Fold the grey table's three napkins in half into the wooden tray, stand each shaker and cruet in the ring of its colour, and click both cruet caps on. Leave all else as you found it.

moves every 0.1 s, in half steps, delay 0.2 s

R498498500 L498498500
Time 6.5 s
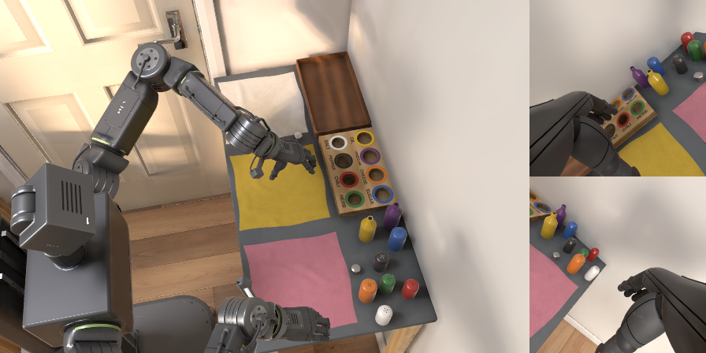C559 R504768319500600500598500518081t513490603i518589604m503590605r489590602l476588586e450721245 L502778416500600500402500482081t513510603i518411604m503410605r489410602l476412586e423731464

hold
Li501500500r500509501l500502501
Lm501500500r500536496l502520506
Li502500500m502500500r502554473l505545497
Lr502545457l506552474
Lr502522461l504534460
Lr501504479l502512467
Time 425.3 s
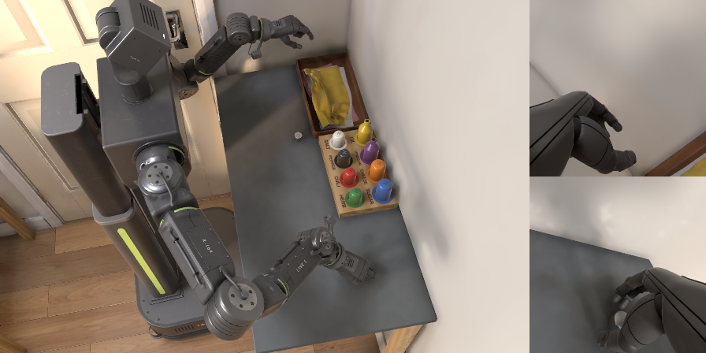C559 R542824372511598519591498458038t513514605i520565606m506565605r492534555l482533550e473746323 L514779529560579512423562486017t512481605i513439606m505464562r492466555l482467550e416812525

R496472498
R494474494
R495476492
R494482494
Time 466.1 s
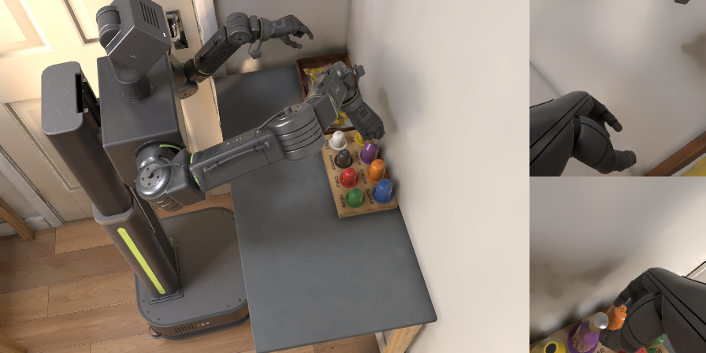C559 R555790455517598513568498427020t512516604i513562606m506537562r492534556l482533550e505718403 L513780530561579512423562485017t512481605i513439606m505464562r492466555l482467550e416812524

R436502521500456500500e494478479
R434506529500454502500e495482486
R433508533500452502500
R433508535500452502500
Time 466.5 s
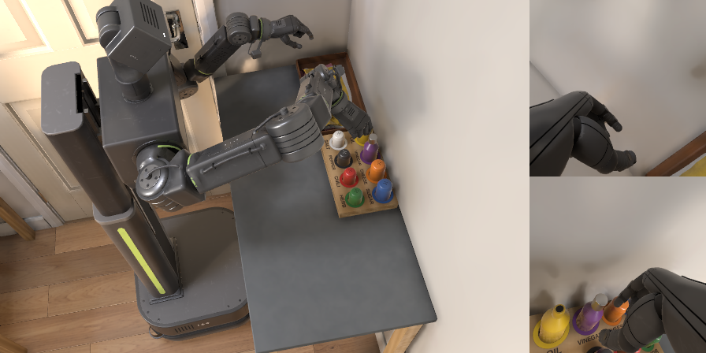C559 R546790458514598517582498443020t512516604i513562606m506537562r492534556l482533550e504713399 L513779530561579512423562485017t512481605i513439606m505464562r492466555l482467550e416812524

R431510535500452500500
R429514535502452500500
R429518535502452500500e507516492
R429526533500454502500e517538487
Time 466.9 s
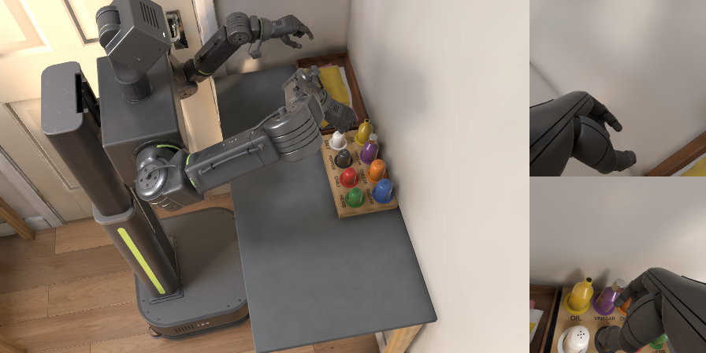C559 R535791464509598519594498467020t512516604i513562606m506537562r492534556l482533550e503711398 L513779530561579512423562485017t512481605i513439606m505464562r492466555l482467550e416812524

R431532531500454502500e519544491
R436538529500458500500e518546495
R440540527502460500500e518552495
R444544526502464500500e516552501
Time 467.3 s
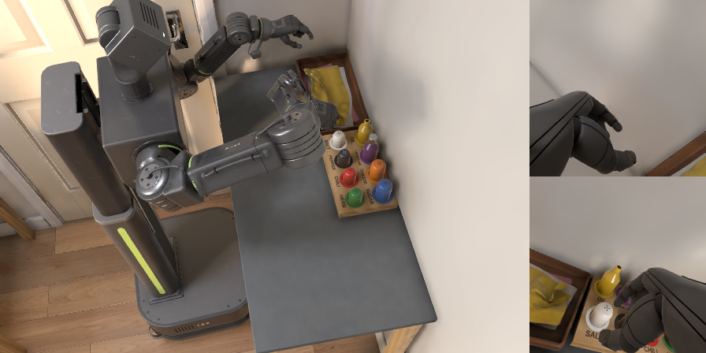C559 R524796469503598520600498492020t512516604i513562606m506537562r492534556l482533550e505715397 L514779530561579512423562485017t512481605i513439606m505464562r492466555l482467550e416812524

R448544522502468500500
R452546518500474500500e511546509
R457548515500478500500e511554507
R463546511500482500500e512560503
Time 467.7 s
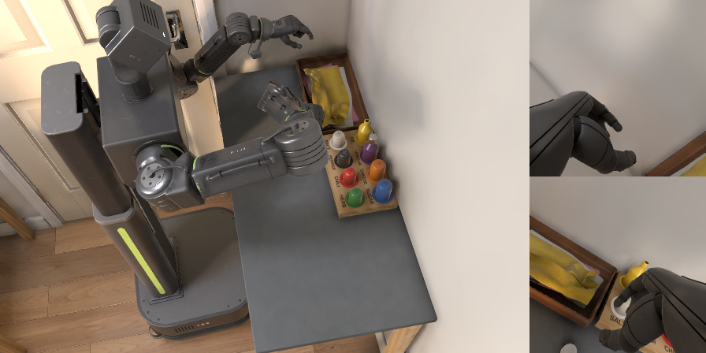C559 R515803474499598521599498512020t512516604i513562606m506537562r492534556l482533550e507722397 L513779530561579512423562485017t512481605i513439606m505464562r492466555l482467550e416812524

R469544508502486500500e508552507
R475540506502490500500e506542506
R480538504502492500500e503534508
R484534503e501526510
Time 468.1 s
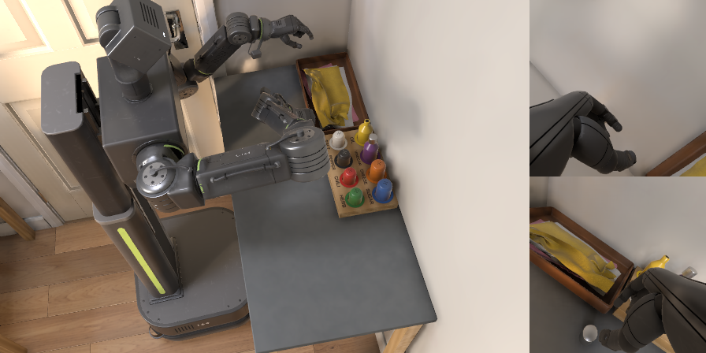C559 R510810476497598521598498522020t512516604i513562606m506537562r492534556l482533550e509731399 L514779530561579512423562485017t512481605i513439606m505464562r492466555l482467550e416812524

R488528501500496500500e502524506
R490520499e499518508
Re500508506
hold
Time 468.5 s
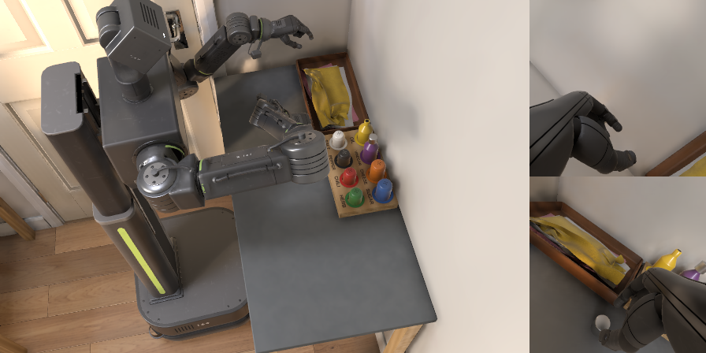C559 R507816477496598521597498525020t512516604i513562606m506537562r492534556l482533550e509736400 L513780530561579512423562485017t512481605i513439606m505464562r492466555l482467550e416812524

hold
R498500498
hold
R500500498500502500500
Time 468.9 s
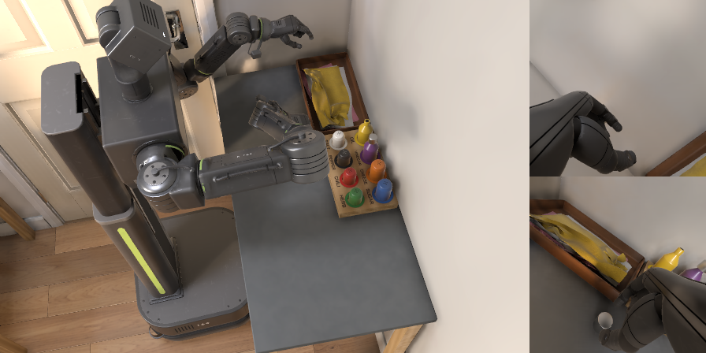C559 R507817477496598521597498526020t512516604i513562606m506537562r492534556l482533550e509736401 L513779530561579512423562485017t512481605i513439606m505464562r492466555l482467550e416812524

R500504500500510500500
R500508500500520500500
R500512502500526500500
R500512500500528500500
R500514500500524500500
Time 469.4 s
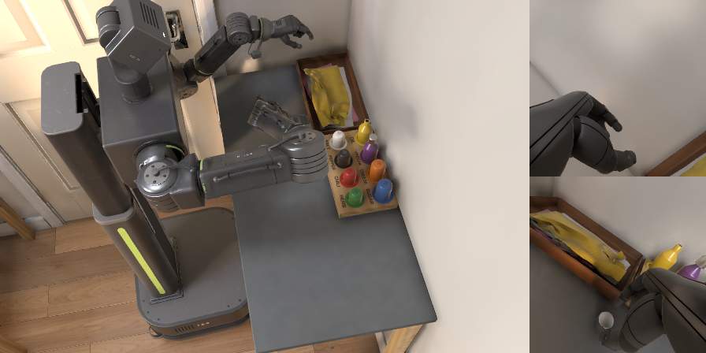C559 R507818477497598521598498519020t512516604i513562606m506537562r492534556l482533550e509738402 L513779530561579512423562485017t512481605i513439606m505464562r492466555l482467550e416812524

R498514498500516500500
R498514498500510500500
R498514498500506500500
R498514498500504500500
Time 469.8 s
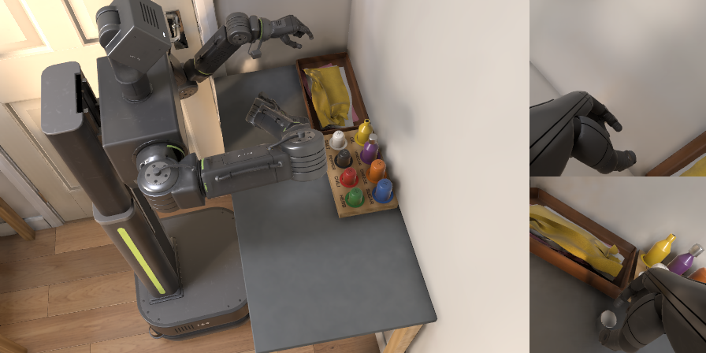C559 R507820477500598521600499507020t512516604i513562606m506537562r492534556l482533550e509741405 L513779530561579512423562485017t512481605i513439606m505464562r492466555l482467550e416812524

R500514498500504500500
R498514498
R498514498e497506510
R498514498
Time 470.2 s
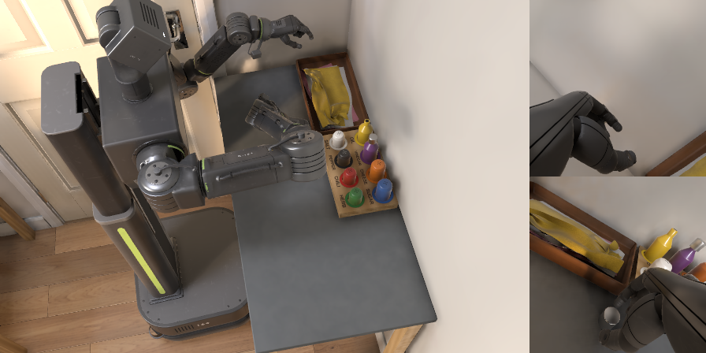C559 R507823477500598521600499505020t512516604i513562606m506537562r492534556l482533550e509743406 L513779530561579512423562485017t512481605i513439606m505464562r492466555l482467550e416812524

R498510498
hold
hold
hold
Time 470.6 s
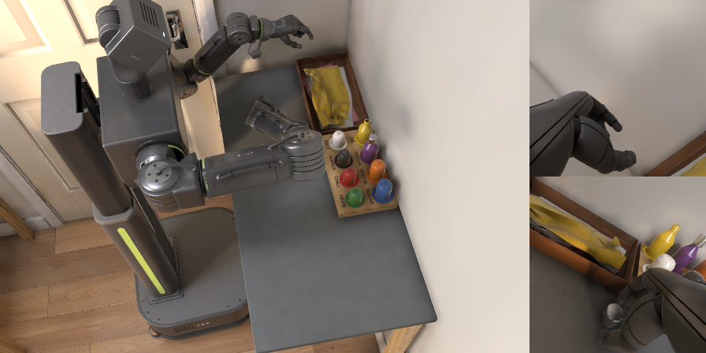C559 R507825477500598521600499504020t512516604i513562606m506537562r492534556l482533550e508744407 L513779530561579512423562485017t512481605i513439606m505464562r492466555l482467550e416812524

Rt500503500i500496500
Rt500505500i500494500
Ri500494500
R500500500t500504500i500494500
Rt500504500i500494500
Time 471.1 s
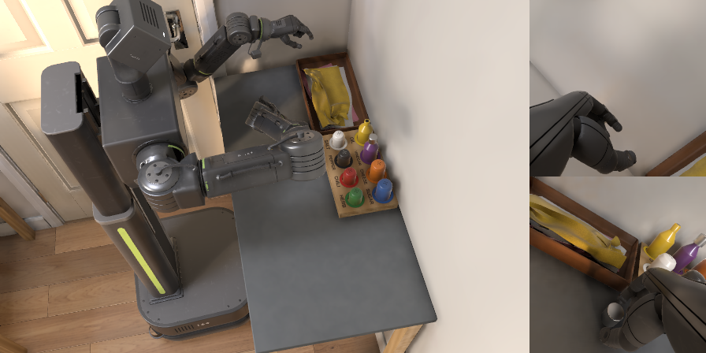C559 R507825477500598521600499504015t512520604i513558606m506537562r492534556l482533550e508745407 L513779530561579512423562485017t512481605i513439606m505464562r492466555l482467550e416812524

Rt500504500i500493500
R498498498t500502500i500496499
Rt501507498i502491497m500500499r500500499l500500499
Rt501513496i502487495m500500497r500500497l500500498
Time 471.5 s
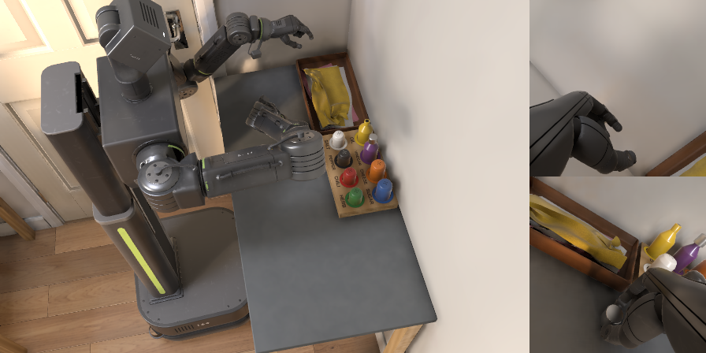C559 R507825477500598521600499504011t512522605i513554606m506537562r492534556l482533550e508745407 L513779530561579512423562485017t512481605i513439606m505464562r492466555l482467550e416812524

Rt502516495i503486495l501500498
Rt501517495i502485495m500500497l501501498
Rt501516496m500500497r500500498l501501498
Rr500500498
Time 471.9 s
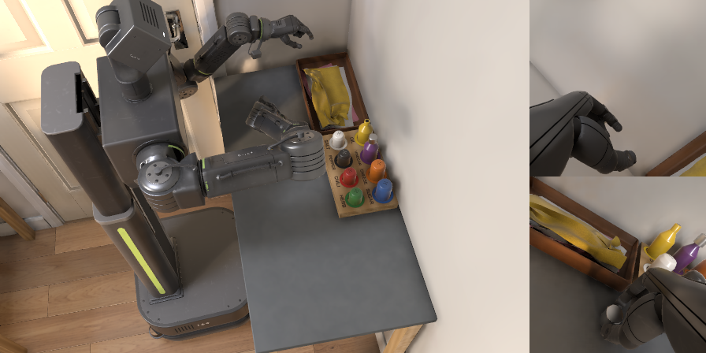C559 R507825477500598521600499504009t513523604i513552605m506537560r492534553l482533548e508745407 L513779530561579512423562485017t512481605i513439606m505464562r492466555l482467550e416812524

Rt501515496m500500497r500500498l500500498
hold
Rm500500497r500500498l500500498
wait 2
Rm500501498r500501498l500501499
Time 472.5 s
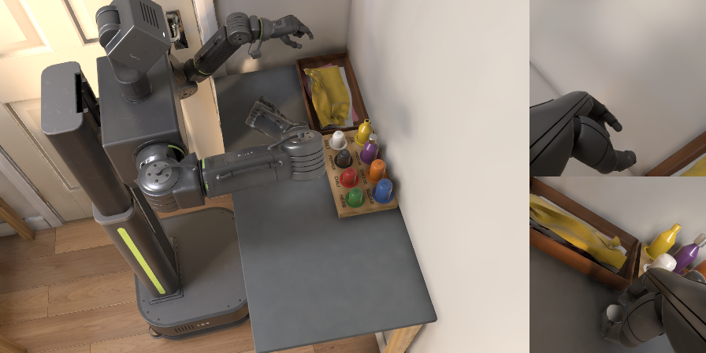C559 R507825477500598521600499504009t513523604i513552606m506537555r492533550l482534545e508745407 L513779530561579512423562485017t512481605i513439606m505464562r492466555l482467550e416812524

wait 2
R498494498500502498500
R498488498
R498478498r500501499l500500499
R498472498
R500464498500502500500
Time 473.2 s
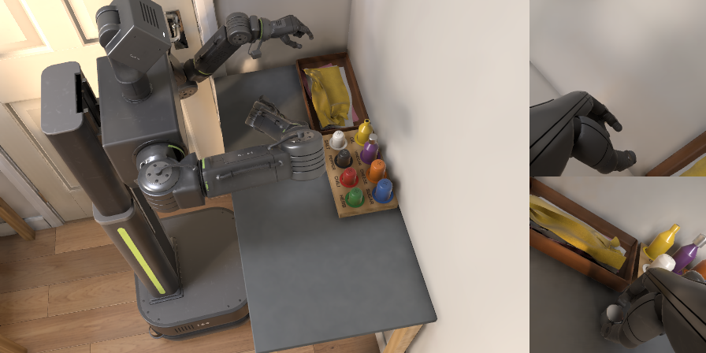C559 R507825477501598521600498504009t513523604i513552606m506538553r492534548l482535543e508744407 L513779530561579512423562485017t512481605i513439606m505464562r492466555l482467550e416812524

R500460498500504500500e500474496
R502452498500506500500e498454502
R504444496500506500500e493438508
R506436496500510500500e491432507
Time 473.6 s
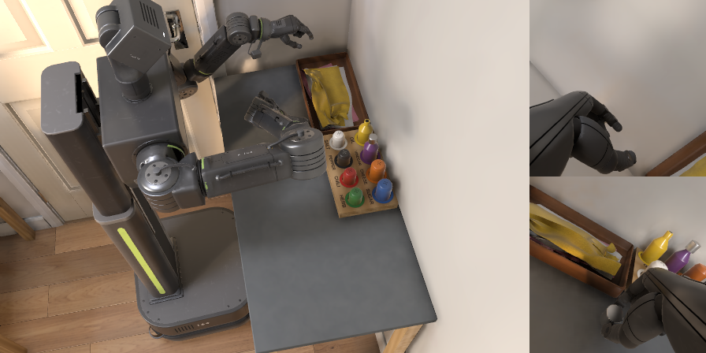C559 R507820477501598521600498503009t513523604i513552606m506538553r492535547l482535542e509741406 L513780530561579512423562485017t512481605i513439606m505464562r492466555l482467550e416812524

R511430493500514500500e487426507
R521428492500520500500e483418507
R533430487500526500500e477412508
R546436482500534500500e475420508
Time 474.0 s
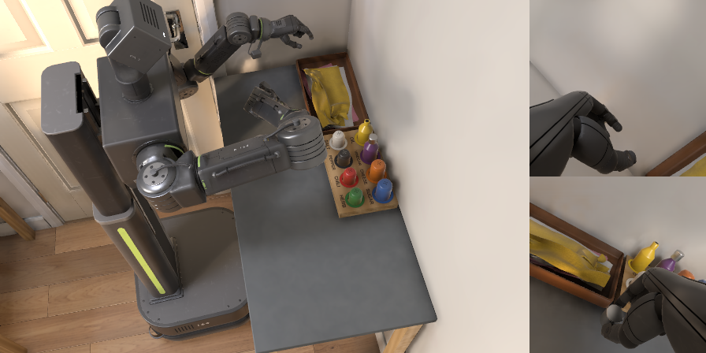C559 R508810477502598521600498497009t513523604i513552606m506538553r492535547l482535542e507731407 L513779530561579512423562485017t512481605i513439606m505464562r492466555l482467550e416812524

R554440478500538500500e473426508
R562446475500542500500e480446502
R568452473500544500500e486464499
R572460472498546500500e486470505
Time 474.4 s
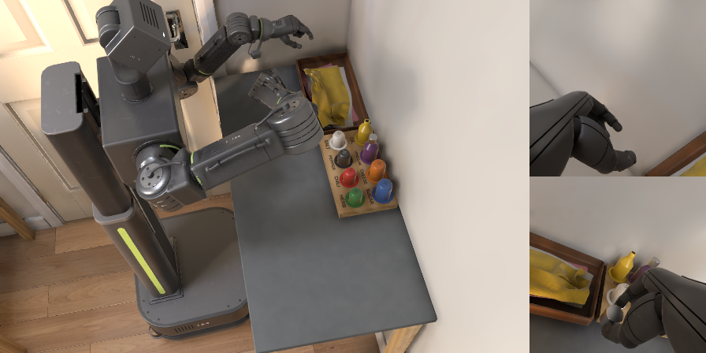C559 R515800475506598520598498481009t513523604i513552606m506538553r492535547l482535542e504718408 L513780530561579512423562485017t512481605i513439606m505464562r492466555l482467550e416812524

R576466472498546500500e487478509
R577474468500546498500e493488508
R575478466500544498500e500500504
R571484463500542498500e500502506
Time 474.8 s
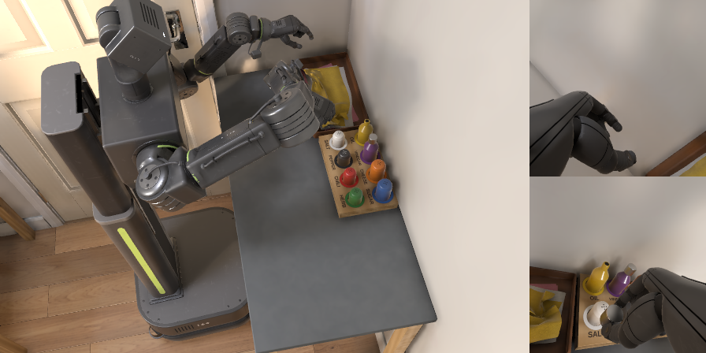C559 R527793471510598518590499457009t513523604i513552606m506538553r492535547l482535542e501712408 L514779530561579512423562485017t512481605i513439606m505464562r492466555l482467550e416812524

R569490467500538500500e495500514
R564492475500534500500e497506518
R562494483500528498500e500514520
R555496492500524498500e504524520
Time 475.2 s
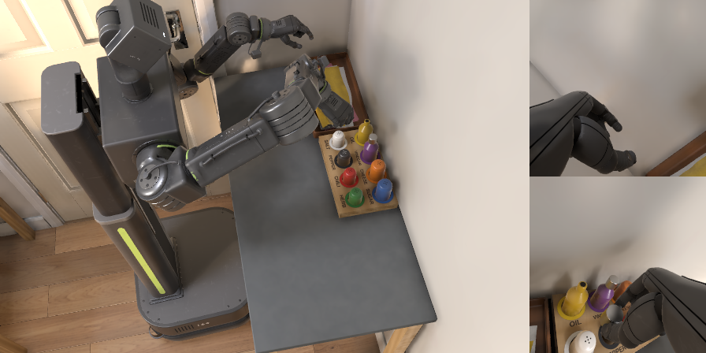C559 R539790465514598515578498437009t513523604i513552606m506538553r492535547l482535542e501711409 L514780530561579512423562485017t512481605i513439606m505464562r492466555l482467550e416812524

R550500500500518498500e511538519
R542504507500514498500e511544515
R533508509e511542515
R525508510500506500500e507536515
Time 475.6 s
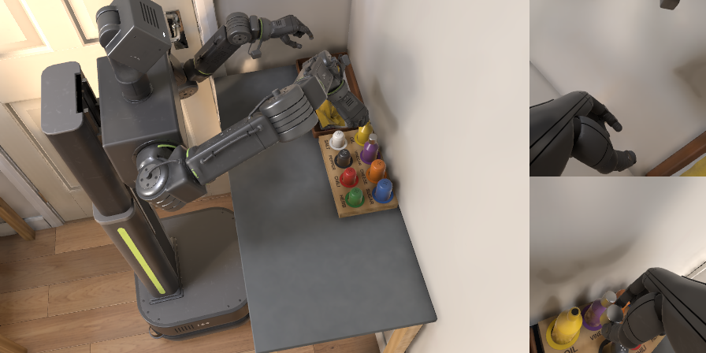C559 R549790464517598513568498426009t513523604i513552606m506538553r492535547l482535542e501714412 L513779530561579512423562485017t512481605i513439606m505464562r492466555l482467550e416812524

R519506510500504500500e505530514
R512504505
hold
hold
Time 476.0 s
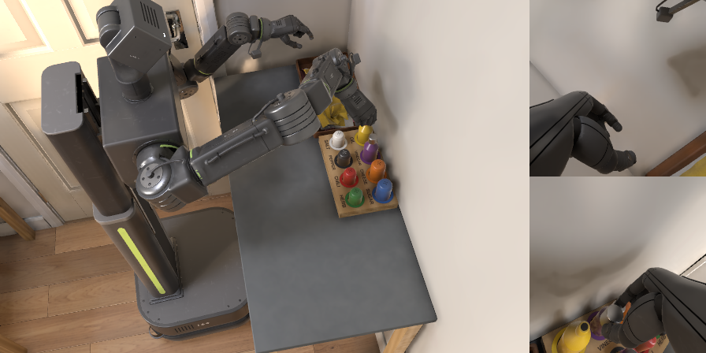C559 R554791466517598512564498424009t513523604i513552606m506538553r492535547l482535542e503720414 L514779530561579512423562485017t512481605i513439606m505464562r492466555l482467550e416812524

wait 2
R498500500
R500500502
R500502506
R501504508
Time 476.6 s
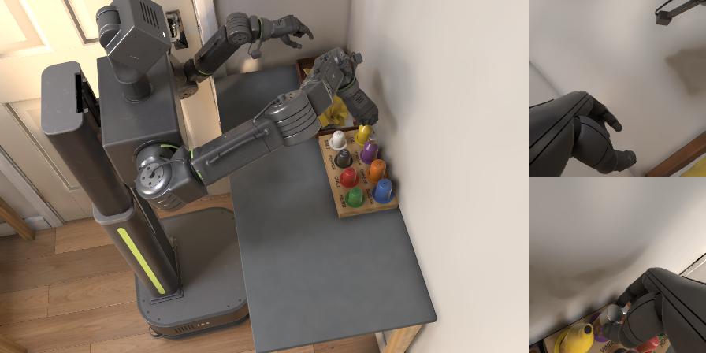C559 R555792466517598511564498423009t513523604i513552606m506538553r492535547l482535542e503721415 L513779530561579512423562485017t512481605i513439606m505464562r492466555l482467550e416812524

R499506510
R501508510
R499508508
R501510508
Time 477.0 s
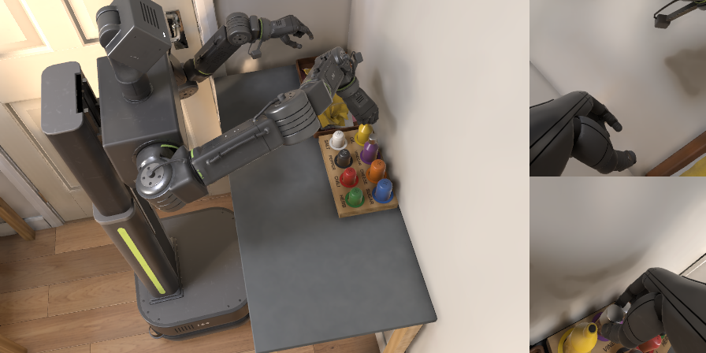C559 R555792468517598511564498423009t513523604i513552606m506538553r492535547l482535542e503723416 L513779530561579512423562485017t512481605i513439606m505464562r492466555l482467550e416812524

R501510508
R500510506
R500512506
R500512504
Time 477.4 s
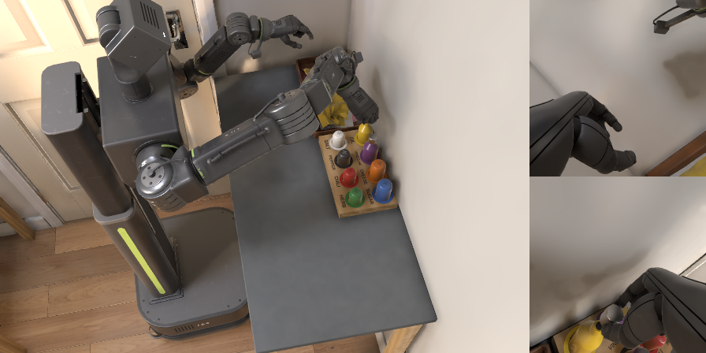C559 R555794469517598511564498423009t513523604i513552606m506538553r492535547l482535542e502725418 L513779530561579512423562485017t512481605i513439606m505464562r492466555l482467550e416812524

R500510502
R498506500
hold
hold
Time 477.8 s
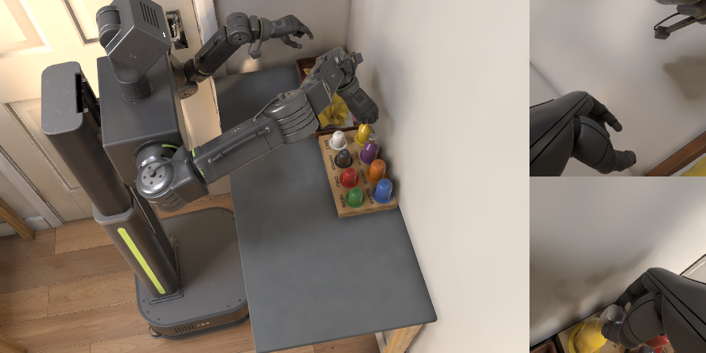C559 R556796471517598511564498423009t513523604i513552606m506538553r492535547l482535542e502727420 L513779530561579512423562485017t512481605i513439606m505464562r492466555l482467550e416812524

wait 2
R498500498
R498502496
R498504496
R498504496
R498504498
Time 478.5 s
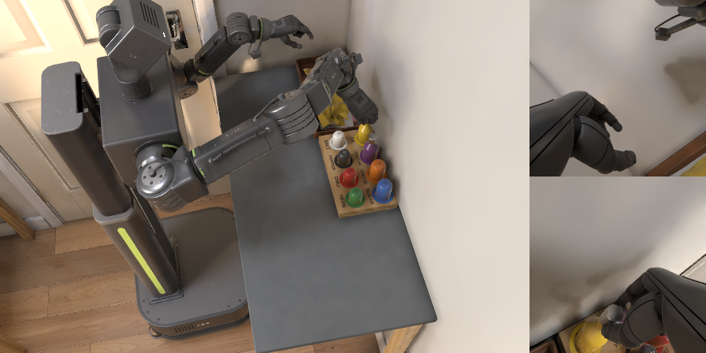C559 R555797471517598511564498423009t513523604i513552606m506538553r492535547l482535542e502727420 L513779530561579512423562485017t512481605i513439606m505464562r492466555l482467550e416812524

R498504498t500515495r499501500
R498506498
R498506498
R498506498
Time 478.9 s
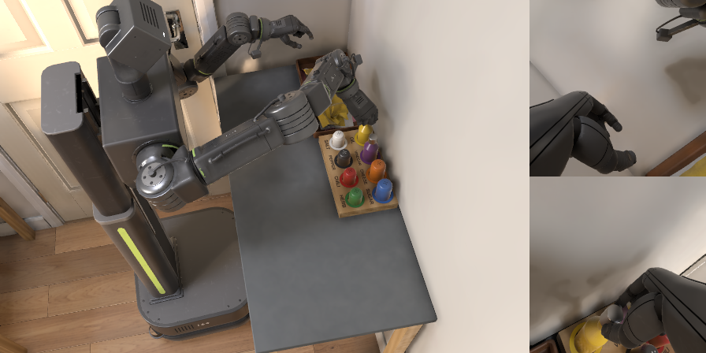C559 R555798471517598512564498423009t513523604i513552606m506538553r492535547l482535542e502727420 L513779530561579512423562485017t512481605i513439606m505464562r492466555l482467550e416812524

R498504498
R498504498
R498504498
R498504498
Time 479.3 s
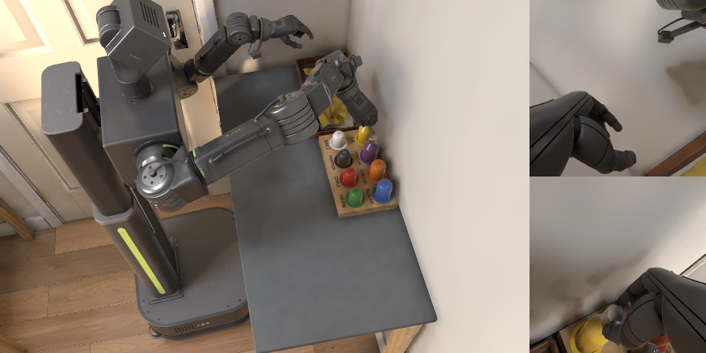C559 R555799471517598511564498423009t512524604i513552606m506538553r491536547l482535542e503728420 L514779530561579512423562485017t512481605i513439606m505464562r492466555l482467550e416812524

R498504496
R498504496e504514496
R498504496e504514498
R498506498
